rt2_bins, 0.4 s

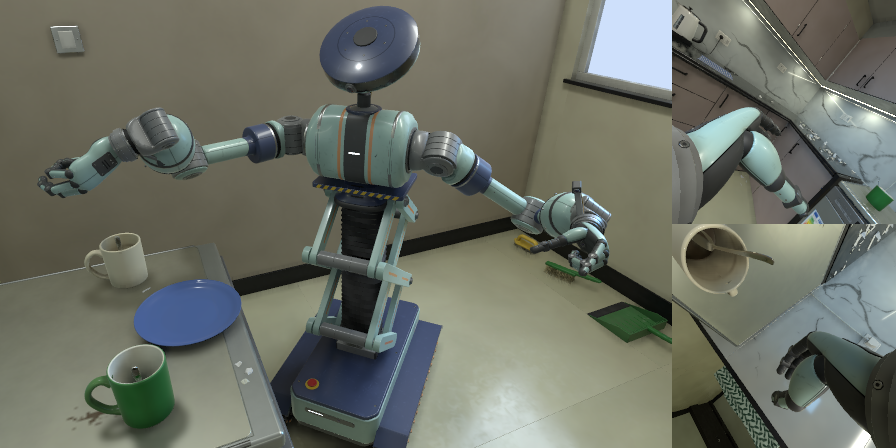R 709 -401 249, 15 -98 -10, 89 17 -42, 26, tips 15 26 124, 23 67 125, 6 67 125, -10 40 66. L 409 532 98, 70 -68 -23, -71 -68 -16, 72, tips 15 12 123, 15 -105 124, 6 -43 74, -10 -40 66. Camera 1265 417 586, -81 -33 -48, -38 93 0

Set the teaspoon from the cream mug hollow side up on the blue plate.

0 125 154 120 184 127 116 187 128 128 128 128 128 128 128 128 128 128 128 128 128 128 128 128 128 128 66 128 128 128 128 128 128 128 128 128 128 128 128
